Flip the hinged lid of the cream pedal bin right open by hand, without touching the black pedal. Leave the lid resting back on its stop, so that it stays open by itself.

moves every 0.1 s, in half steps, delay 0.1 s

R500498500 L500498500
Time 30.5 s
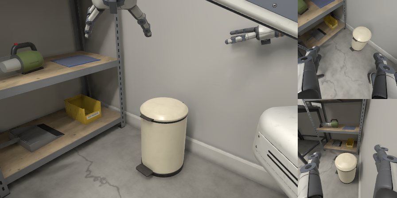C524 R584533468414526543544497590126t500425646i512574647m488574647e644517418 L482519390494572569600504505126t500575645i512426647m488426647e508483342

L505510510499504504500
R501498498 L511530529495510509500
L516552550490518516500
L518568568489524519500
R502498501 L521580573486526521500
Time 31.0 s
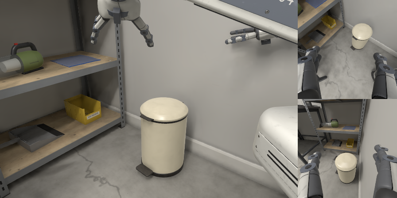C524 R584533468414526543544497590126t500425646i512574647m488574647e644517418 L484527397494574567599511496126t500575645i512426647m488426647e510487347

L523584574486526523500
L528584569488526523500
L532586566488526521500
L536588561488524521500
L539590558488524521500
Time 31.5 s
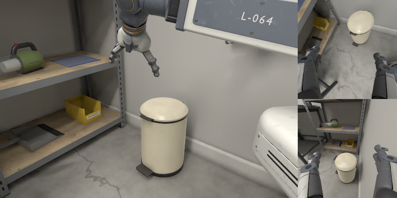C524 R584533468414526543544497590126t500425646i512574647m488574647e644517418 L490549415494581559592527471126t500575645i512426647m488426647e514501365

L541592551489524519500
L543592547487524519500
L545594541486524521500
L548596538486526521500
L547598534488526521500
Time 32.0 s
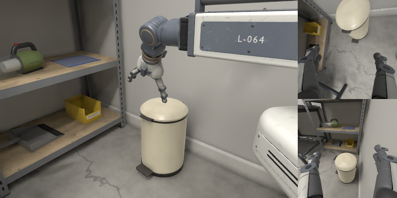C524 R584533468414526543544497590126t500425646i512574647m488574647e644517418 L501574428491586551577538449126t500575645i512426647m488426647e523518379

L544600532488526523500
L535600534486526523500
L525598537486526521500
L517588536489524519500
L513574530490520516500
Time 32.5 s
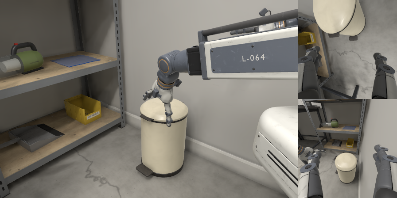C524 R584533468414526543544497590126t500425646i512574647m488574647e644517418 L510601437485589543554544428126t500575645i512426647m488426647e533537390

L507554522493514513500
L504536512495508507500
L502518505499504504500
L501506503499502502500
hold
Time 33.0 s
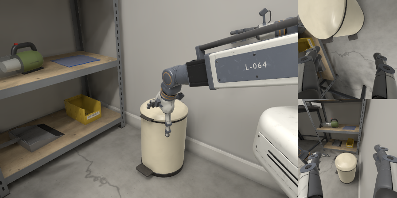C524 R584533468414526543544497590126t500425646i512574647m488574647e644517418 L511612441482590541544544422126t500575645i512426647m488426647e535547397

hold
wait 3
L501494498
hold
L500494500
L500496500
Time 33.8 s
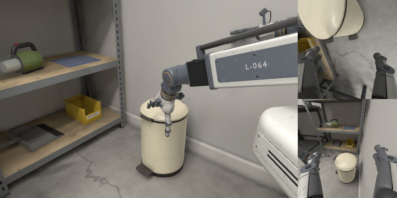C524 R584533468414526543544497590126t500425646i512574647m488574647e644517418 L511612441482590540543544421126t500575645i512426647m488426647e535547397

hold
L501502498
L500520500
L500540500
L499562502
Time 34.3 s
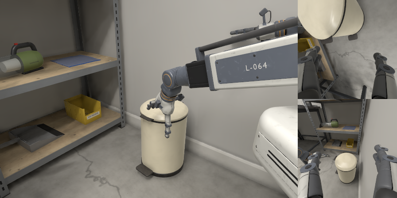C524 R584533468414526543544497590126t500425646i512574647m488574647e644517418 L511614441482590541543544422126t500575645i512426647m488426647e535548397

L497576503
L496586505
L495586509
L491576518
L487562525
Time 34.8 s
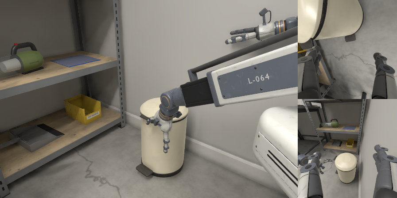C524 R584533468414526543544497590126t500425646i512574647m488574647e644517418 L510635442482590540544544422126t500575645i512426647m488426647e533565400

L484540533
L484522534
L486506529
L491498520
L495484509
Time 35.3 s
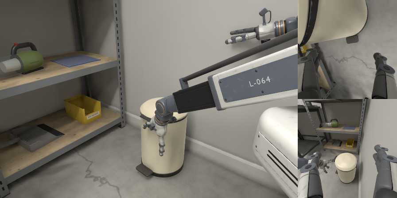C524 R584533468414526543544497590126t500425646i512574647m488574647e644517418 L506643450482590540544544421126t500575645i512426647m488426647e529575408

L497468503
L498448499498500499500
L500430500i500497499
L504410506497498501500
L511394512
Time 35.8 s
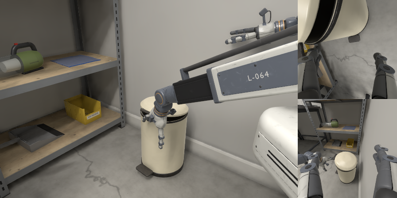C524 R584533468414526543544497590126t500425646i512574647m488574647e644517418 L506632451482590539543543421126t500575645i512427647m488426647e529567409

L517388519499502502500i500497498
L522390523
L526394528498504499500i500496498
L530398534
L537402541498504499500
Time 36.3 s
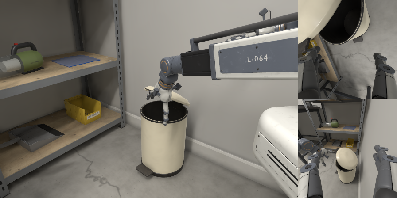C524 R584533468414526543544497590126t500425646i512574647m488574647e644517418 L511605457482591538542542420126t500575646i512426646m488426647e533544412

L543408547498506499500
L548414551500506500500
L552420557500506500500
L559426561501506498500
L561434566499508497500i500499500
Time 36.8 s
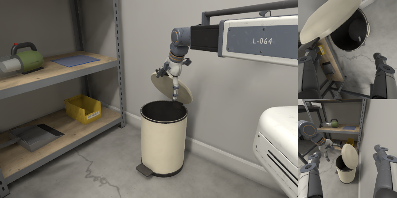C524 R584533468414526543544497590126t500425646i512574647m488574647e644517418 L522584470484591538539541417126t500575646i512425646m488426647e541526423

L565444568499506497500
L566452570499506497500
L565462568501506498500i500501500
L562472564
L557482556501504498500
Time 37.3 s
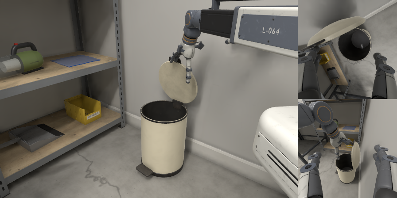C524 R584533468414526543544497590126t500425646i512574647m488574647e644517418 L539572488488592538535539415126t500575645i512426646m488426647e552515439

L548488549
L537492539501502498500i500499500
L530494530501502498500
L520496520
L514498514i500501500
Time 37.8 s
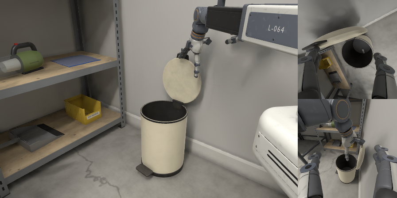C524 R584533468414526543544497590126t500425646i512574647m488574647e644517418 L549570499490592538534539414126t500575645i512425646m488426647e560513451

hold
hold
L501496498
L488490485
L474482472
L458470457
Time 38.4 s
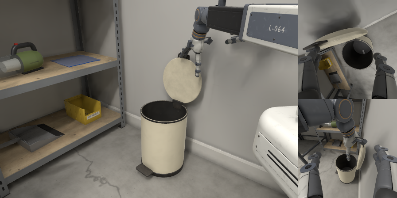C524 R584533468414526543544497590126t500425646i512574647m488574647e644517418 L549569499490592538534539414126t500575645i512426646m488426647e561512452

L453458452
L450448448
L453446452
L460450458
L468458465
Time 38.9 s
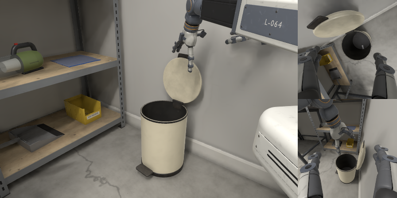C524 R584533468414526543544497590126t500425646i512574647m488574647e644517418 L538559488490592538534539414126t500575645i512426646m488426647e551504441

L479468476
L486478485
L494488494
hold
hold
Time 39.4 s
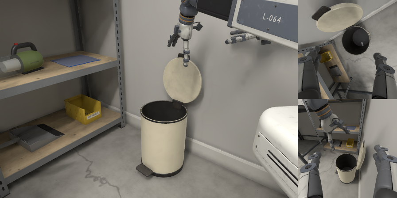C524 R584533468414526543544497590126t500425646i512574647m488574647e644517418 L533553482490592538534539414126t500575645i512426646m488426647e547498436

hold
hold
hold
L501496498
hold
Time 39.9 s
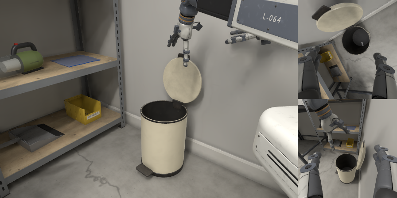C524 R584533468414526543544497590126t500425646i512574647m488574647e644517418 L533553482490592538534539414126t500575645i512426646m488426647e547498436

hold
hold
hold
hold
hold
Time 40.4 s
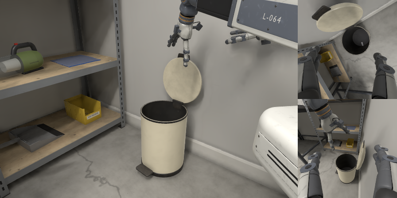C524 R584533468414526543544497590126t500425646i512574647m488574647e644517418 L533552482490592538534539414126t500575645i512426646m488426647e547498436

done
